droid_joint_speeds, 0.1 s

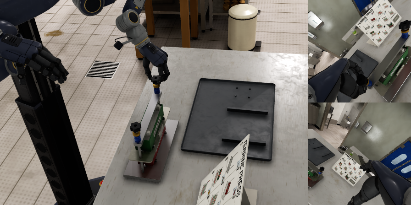R joints 83 96 -28 99 108 -100 7, 370 -326 584, 18 8 -98, 91 38 20, 96, tips 15 -12 123, 21 106 124, 4 106 125, -13 107 122, -28 104 102. L joints 57 96 -106 134 45 -67 87, 381 160 248, -1 -1 -100, -100 6 1, 28, tips 17 -22 124, 24 -65 126, 6 -66 125, -10 -42 56, -22 -41 51. Torso joints 779. Base. Camera 1067 -862 1151, -44 63 -64, 86 50 -10

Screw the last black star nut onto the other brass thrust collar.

[0.00, 0.01, 0.00, 0.01, 0.00, 0.00, 0.01, 0.00, 0.000, 0.000, 0.000, 0.000, 0.000, 0.000, 0.000, 0.000, 0.000, 0.000, 0.000, 0.000, 0.000, 0.000, 0.000, 0.02, -0.01, 0.00, 0.00, 0.00, 0.01, -0.02, 0.86, 0.000, 0.000, 0.000, 0.000, 0.000, 0.000, 0.000, 0.000, 0.000, 0.000, 0.000, 0.000, 0.000, 0.000, 0.000, 0.000, 0.000, 0.000, 0.00]
